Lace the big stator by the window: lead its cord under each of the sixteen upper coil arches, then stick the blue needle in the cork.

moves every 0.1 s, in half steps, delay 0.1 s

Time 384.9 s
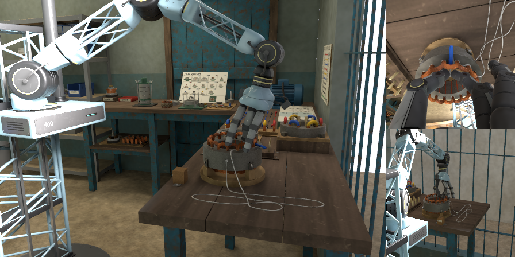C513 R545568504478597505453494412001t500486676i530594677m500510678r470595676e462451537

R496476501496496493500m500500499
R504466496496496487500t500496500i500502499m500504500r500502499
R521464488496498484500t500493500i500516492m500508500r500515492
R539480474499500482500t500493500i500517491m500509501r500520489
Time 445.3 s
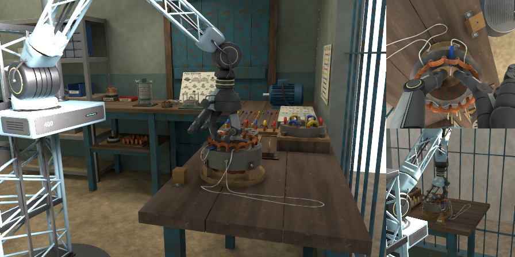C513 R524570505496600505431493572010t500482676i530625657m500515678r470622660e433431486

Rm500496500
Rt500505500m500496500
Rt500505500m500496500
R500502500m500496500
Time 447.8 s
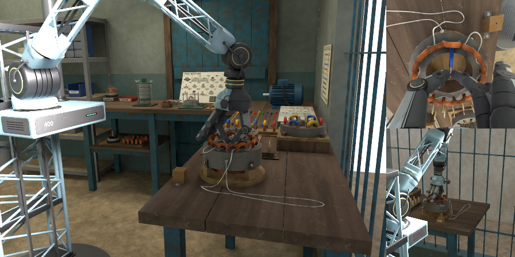C513 R531569507496600507412493547000t500488675i530607671m500510677r470599675e435437480

R477496456520500489500r500498500
R482498464519500490500
R488498476514500495500
R492500486509500497500t500505498m500492497r500498501
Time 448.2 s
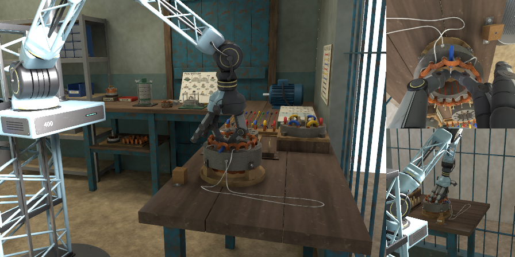C513 R527568500502598519412493546000t500488675i530608671m500510677r470597675e428437471

R497502491t500502499m500497499r500500501
R499502493501500499500t500499500m500501500r500501500
hold
R497498497t500499500m500501500
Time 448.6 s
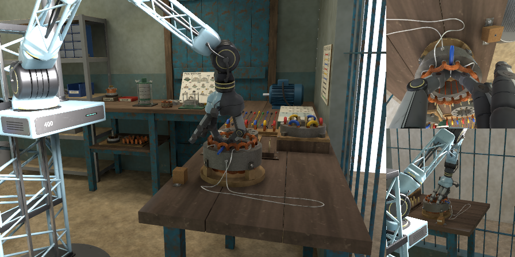C513 R526568498504597522411493546000t500487675i530608671m500511678r470597676e425438467

R500486500t500499500
R499472499501498499500t500499500
R490466484503498497500t500495500i500505497m500505500r500508496
R482470467503500494500t500493500i500511492m500507500r500517490
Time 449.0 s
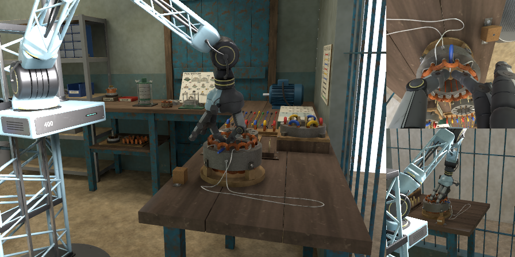C513 R526565498504597523411493546002t500486676i530608671m500512678r470598675e424436467

R474484450500502492500t500493500m500507500r500519488
R470502446499502490500i500506495r500515489
R475524454500502492500i500505495r500512491
R482538467i500507494r500508493
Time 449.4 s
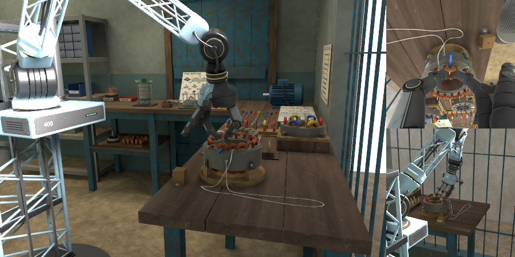C513 R521560490510597523411498546016t500479676i530617664m500518678r470616664e415432464

R492534483i500508493m500501500r500506495
R497522494
hold
Rr500505496
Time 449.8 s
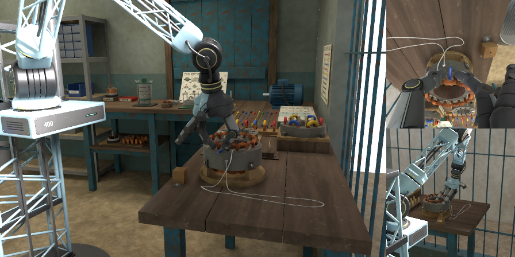C513 R519567486512597523412500547018t500478676i530624658m500520678r470621660e414435460

hold
Rr500503497
R499504499
R500516500500498500500
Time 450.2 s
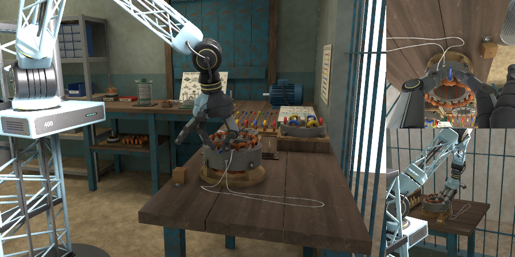C513 R519567486512597523412500547018t500478676i530624657m500520678r470625657e414435460

R500524500t500501500m500499500
R501524499501498499500t500504500m500496500
R499516499
R497508497500500500500t500504500m500496500
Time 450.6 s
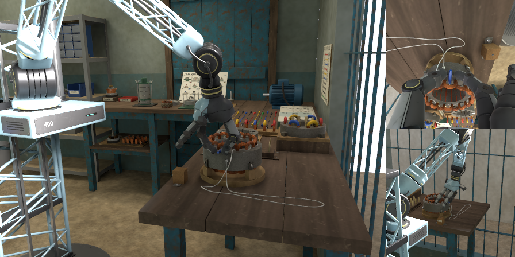C513 R519570486512596523411500546016t500479676i530624657m500519678r470625657e415437459

Rt500504500m500496500
Rt500504500m500496500
R499502496t500504500m500496500
R495500486t500499500m500499500
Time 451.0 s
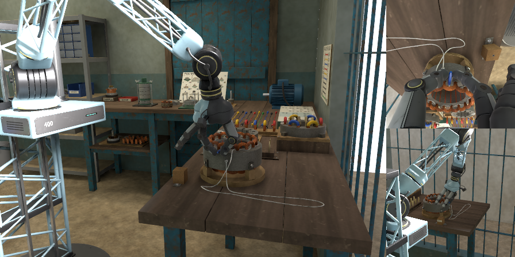C513 R519571486512597523411500546007t500484676i530624657m500514678r470625657e416437459

R489496477t500503498i500498502m500494497r500498502
R482496464t500506497i500494505m500489495r500493506
R478498454t500509496i500493506m500486494
R478500454i500492506r500492506
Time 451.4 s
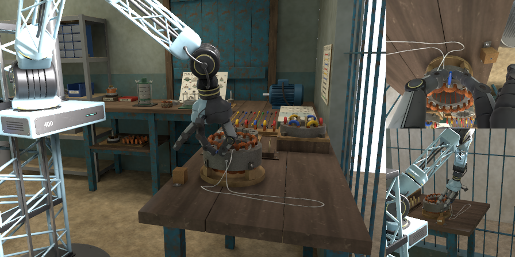C513 R516570481512597523411500546004t500484675i530621660m500512677r470621660e412437456

R481500463i500492506r500492506e492498497
R483498474493498501500i500492506r500492506e498492507
R485496484484494501500i500492505r500492505e509478530
R480492491475490502500t500509497i500492505r500492505e519454563
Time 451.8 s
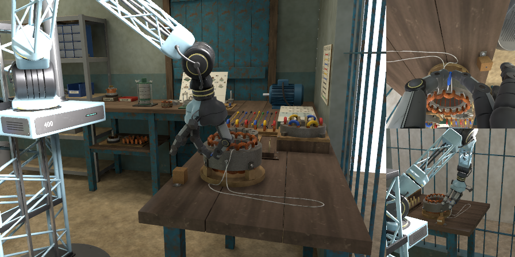C513 R513569474512597522411501545003t500484675i530613666m500511677r470613666e408437454

R475490494467488504500i500492505r500492505e524440588
R472488497462486504500i500492505r500492505e525436601
R469490502462486504500i500492505m500488495r500492505e525442606
R467490507462486504500i500492504r500493504
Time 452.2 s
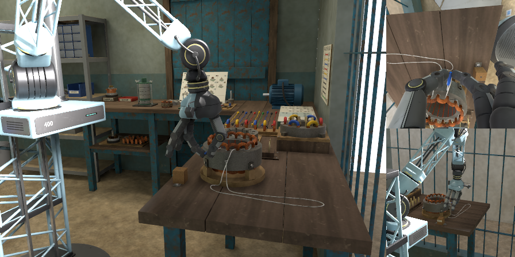C513 R508567473509600501407508536003t500484675i530604672m500511677r470604672e410427467

R467492512463488505500
R467492515463488505500
R470496518462486504500i500497501
R471496522462486504500
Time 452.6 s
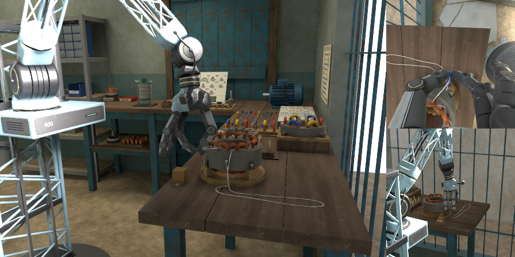C513 R501565475508597475404514524003t500484676i530596676m500511677r470598675e412417486

R473498524463486505500
R473500524463486505500
R474502525462488504500
R476504529462488504500
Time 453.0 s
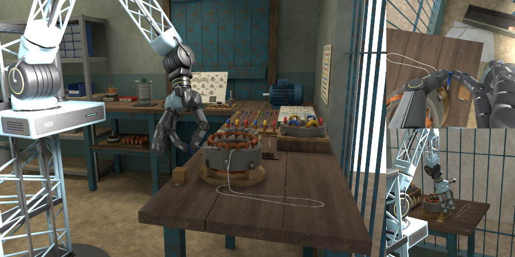C513 R494564480510585448402516507003t500484676i530594676m500511677r470597676e418413506

R478506529462486504500
R478508529463486502500
R480508531463486502500
R481512532462488504500
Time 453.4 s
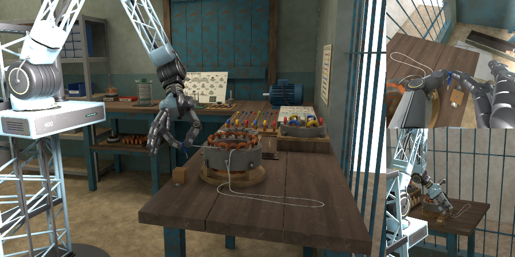C513 R491564485515571431401515494003t500484676i530594676m500511677r470597676e424414514

R487514532462488504500
R488516534463486505500e580558556
R490516532463486505500
R491520531463488502500
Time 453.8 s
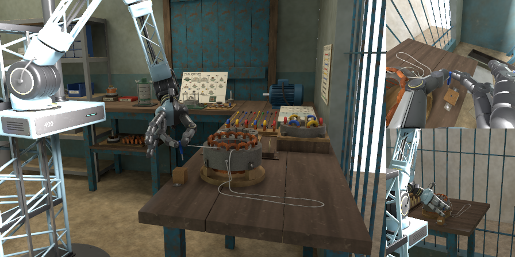C513 R488566492521550416402509481003t500484676i530594676m500511677r470597676e437423524

R495524530463488502500
R497522520472490502500
R500516508482494501500e539544560
R497508500
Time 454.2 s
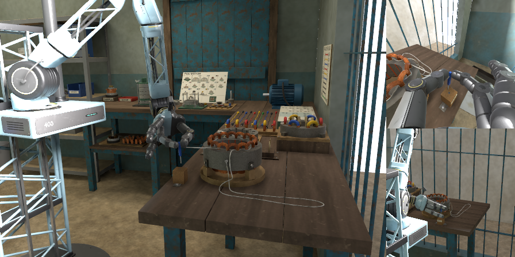C513 R487569499529529409405501470003t500484676i530594676m500511677r470597676e451436535

hold
hold
hold
hold
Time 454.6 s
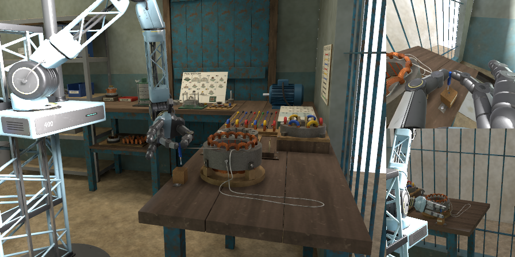C513 R487570499529526408405500470003t500484676i530594676m500511677r470597676e452438539

hold
R497506497
R494510500
R494514500
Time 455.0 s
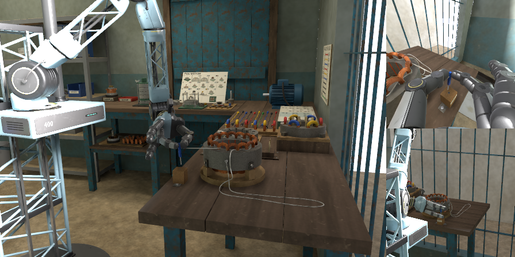C513 R487570499529526408405500470003t500484676i530594676m500511677r470597676e453438539

R494514500
R494512497
R497510494
R502512493
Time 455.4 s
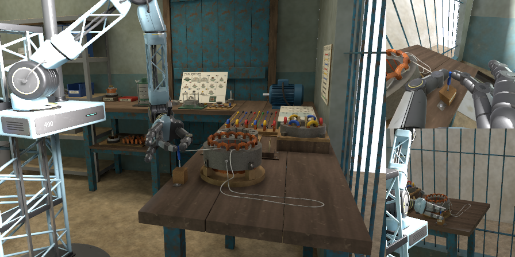C513 R486573499529526408405500470003t500484676i530594676m500511677r470597676e454440540

R502512493
R500514494
R500514497
R500500497
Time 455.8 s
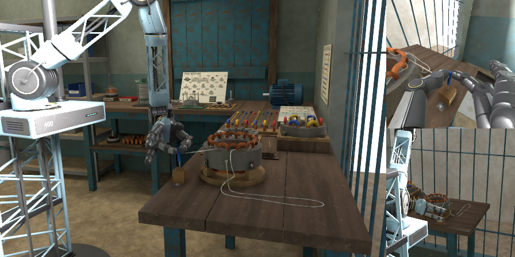C513 R486574498529526408405500470003t500484676i530594676m500511677r470597676e456442540

hold
hold
hold
hold
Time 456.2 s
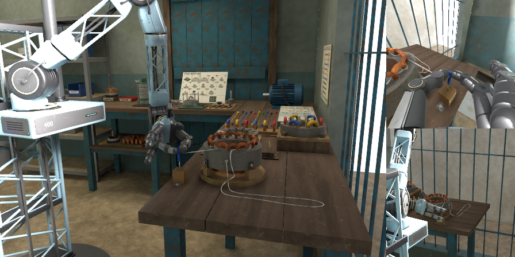C513 R486574498529526408405500470003t500484676i530594676m500511677r470597676e455442540

hold
R499492496
R499484496
R499482499
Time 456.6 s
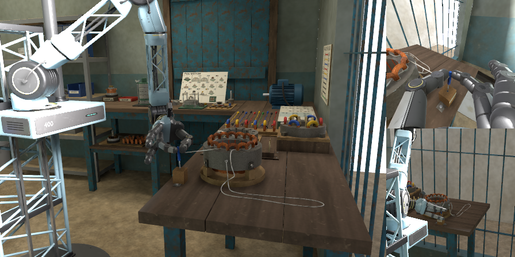C513 R486573498529526408405500470003t500484676i530594676m500511677r470597676e455441539

R499484501
hold
hold
R500502497
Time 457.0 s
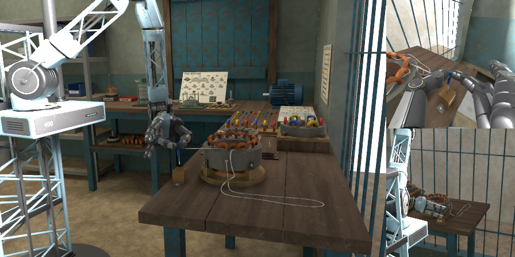C513 R486570498529526408405500470003t500484676i530594676m500511677r470597676e452438539

hold
hold
R500504500
R500508500
R500512503
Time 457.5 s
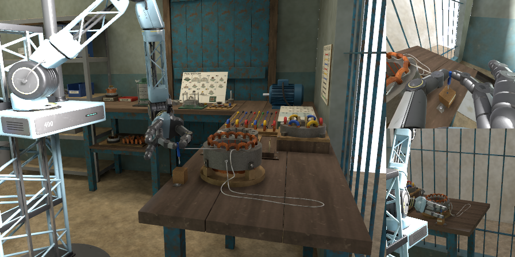C513 R486570499529526408405500470003t500484676i530594676m500511677r470597676e452438540

R500514503
R500512503
R500512500
R500512497
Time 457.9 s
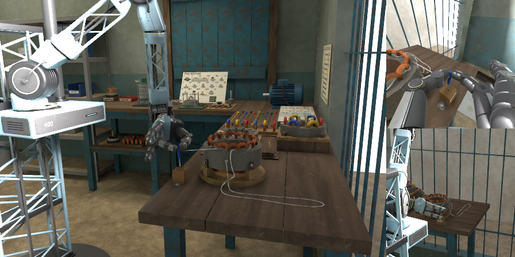C513 R486572500529526408405500470003t500484676i530594676m500511677r470597676e454440540

R502512493
R500512492
R500512492
R500512497
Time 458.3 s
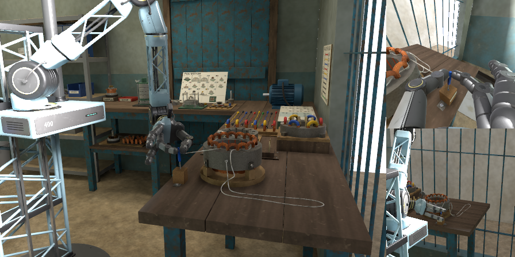C513 R486574499529526408405500470003t500484676i530594676m500511677r470597676e455442540

R499502499
hold
hold
hold
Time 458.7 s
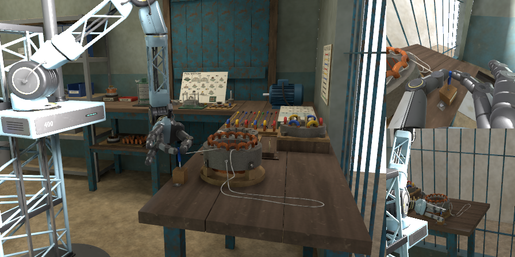C513 R486574499529526408405500470003t500484676i530594676m500511677r470597676e455442540

R500502497
hold
R500500497
R500492497
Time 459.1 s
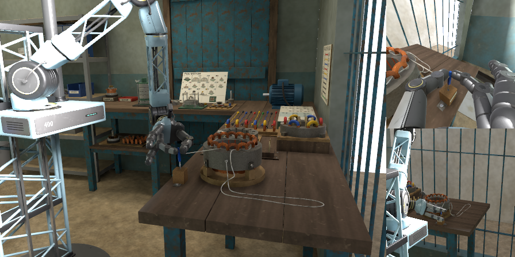C513 R486574499529526408405500470003t500484676i530594676m500511677r470597676e455442540

R500484497
R499482499
R497486500
R499492501
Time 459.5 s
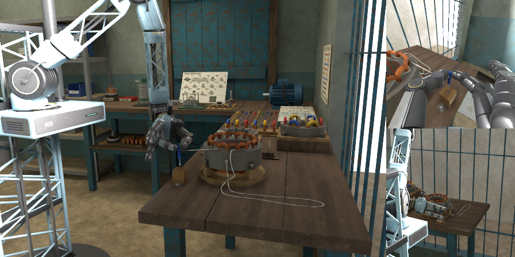C513 R486571499529526408405500470003t500484676i530594676m500511677r470597676e453439540

hold
R500502497
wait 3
R500500497
hold
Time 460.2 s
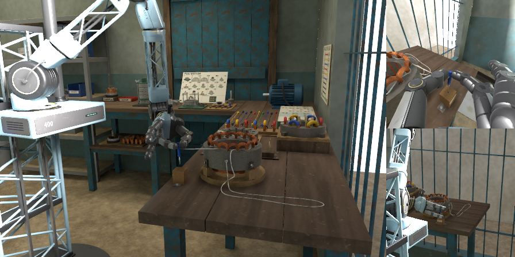C513 R486570499529526408405500470003t500484676i530594676m500511677r470597676e452438540

R499500496
hold
hold
hold
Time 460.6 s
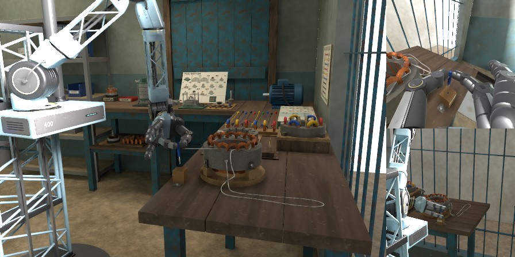C513 R486570499529526408405500470003t500484676i530594676m500511677r470597676e452438540

hold
R501504499
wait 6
R499504499
R499510499
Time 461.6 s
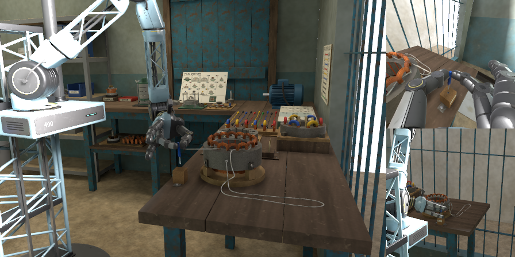C513 R486570499529526408405500470003t500484676i530594676m500511677r470597676e452438540

R499512499
R499514499
R497512500
R497514500
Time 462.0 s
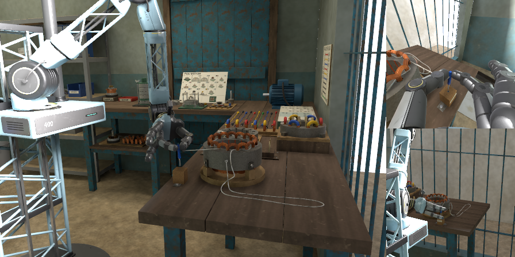C513 R486572499529526408405500470003t500484676i530594676m500511677r470597676e454440541

R499514499
R500514497
R499514499
R499514499
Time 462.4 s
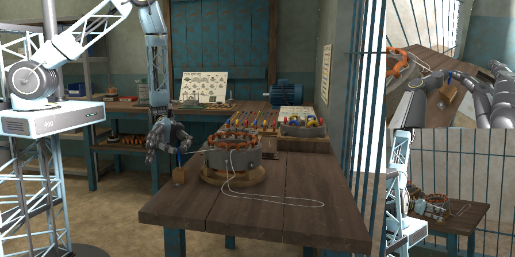C513 R486575499529526408405500470003t500484676i530594676m500511677r470597676e455442541

R500512500
hold
hold
R499504496
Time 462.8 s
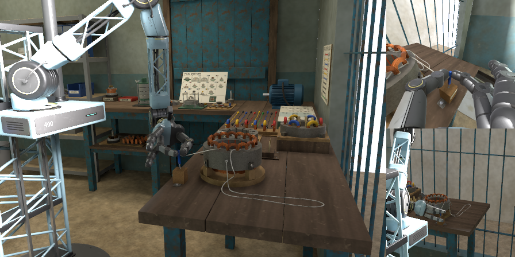C513 R486577499529526408405500470003t500484676i530594676m500511677r470597676e457444542

R500514497t500512495i500501500m500484493
R499524499t500513494m500483492
R500526500r500499500
R499526499i500499500
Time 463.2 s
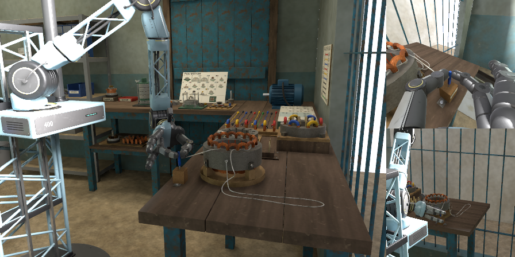C513 R486579499529526408405500470002t500484676i530595676m500510676r470597676e458446542

R497524500e517528509
R497520500r500498500
hold
hold
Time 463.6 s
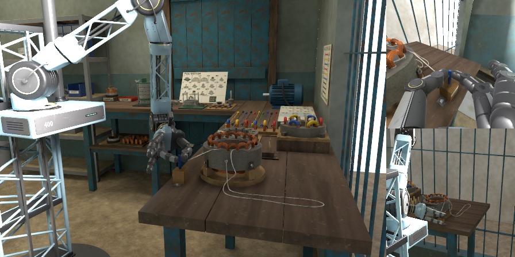C513 R487582499529525408405500470002t500484676i530594676m500510676r470596676e461449542

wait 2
R497510500t500510496i500506497m500488495r500506498
R497508500t500501499i500519490m500499499r500515492
R496506501t500499500i500528483m500504501r500522487
R493504510t500494500i500521486m500509501r500520487
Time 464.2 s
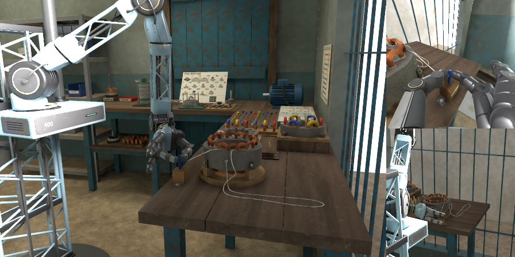C513 R486582499529525408405500470003t500484676i530600673m500510676r470600674e460449542

R493498518t500498500i500514489m500507502r500514490
R490486527t500495500m500507501r500510493
R488472534t500497500m500503501r500507495
R487460538t500493500m500505500
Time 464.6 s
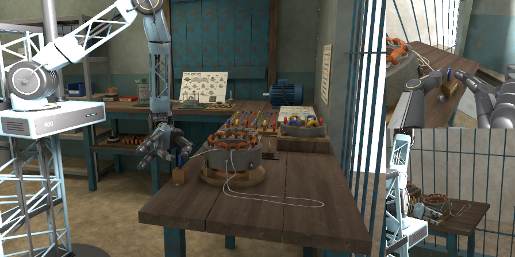C513 R485580502529526408405500470015t500479676i530623658m500518678r470620660e459448544

R487448538t500498500m500501500
R485446539t500497500m500504500
R487446538t500499500m500502500
R490452532t500496500m500505500r500502498
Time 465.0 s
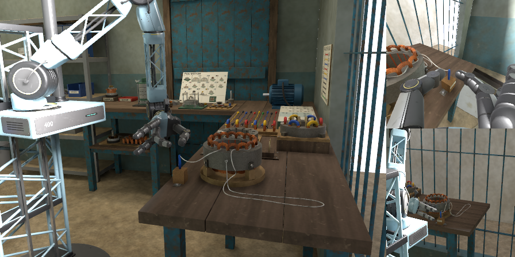C513 R482570511529526408405500469023t500475676i530624657m500521678r470623658e451438547

R493462524t500499500m500501500e479478515
R494476514t500496500m500504500e490490510
R497486506t500494500m500506500
Rt500491500m500510500
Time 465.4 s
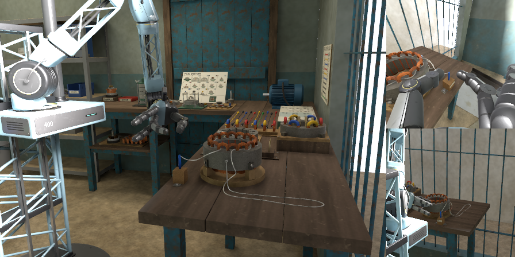C513 R480561517529526408405500469028t500473676i530624657m500525678r470623659e445431548

R500500500t500489500m500511500
Rt500490500m500510500
hold
hold
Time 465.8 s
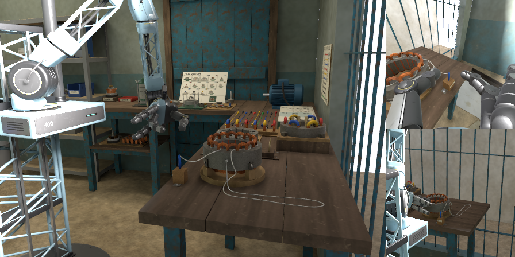C513 R480560518529526408405500470050t500463676i530624657m500536678r470623659e444430549

hold
hold
hold
hold
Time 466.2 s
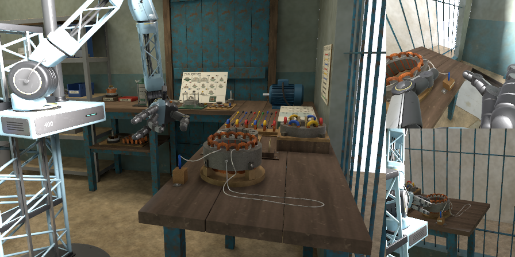C513 R480560518529526408405500470057t500459676i530624657m500539678r470623659e444430549

hold
hold
hold
hold
